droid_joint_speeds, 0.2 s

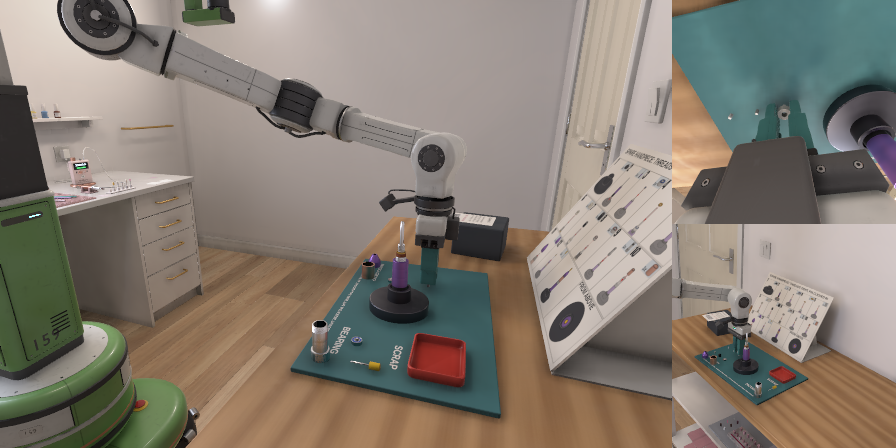R joints -42 67 88 53 -70 -78 -13, 915 105 32, 0 0 -100, 0 -100 0, 15. Torso joints 480. Base. Camera 965 -584 340, -31 90 -29, 95 32 0

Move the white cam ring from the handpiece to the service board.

[0.01, -0.01, 0.00, -0.02, 0.00, 0.01, 0.01, 0.88, 0.000, 0.000, 0.000, 0.00]
